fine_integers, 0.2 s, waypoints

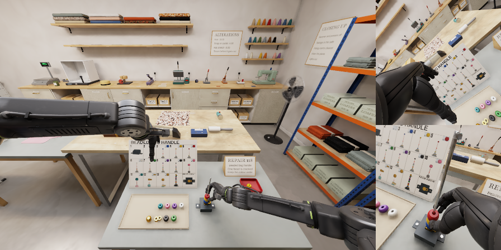R 507 -115 104, 0 50 -87, 100 0 0, 24, tips 12 21 104, 20 58 105, 5 57 105, -9 36 47, -18 35 43. L 502 113 424, 0 0 -100, -100 0 0, 81, tips 13 10 103, 18 -89 104, 3 -90 105, -11 -90 102, -24 -88 86. Base. Camera 145 -2 736, 86 -2 -51, -2 -100 0
50744,-11541,10381,-19274,-19245,-5119,2396,1193,2097,10422,2014,5775,10533,459,5731,10508,-890,3555,4717,-1824,3476,4280,50208,11286,42375,22208,-22193,-34,8060,1272,1038,10330,1771,-8907,10424,336,-8957,10524,-1050,-9008,10211,-2362,-8792,8571,0,0,0

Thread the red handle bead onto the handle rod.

47701,-13475,12381,-19226,-19337,-5159,3454,1242,1539,10421,2014,6386,10532,459,6340,10507,-840,3455,4917,-1764,3396,4339,50176,11269,42395,22225,-22186,-27,8060,1272,1038,10330,1771,-8907,10424,336,-8957,10524,-1050,-9008,10211,-2362,-8792,8571,71,19,-2
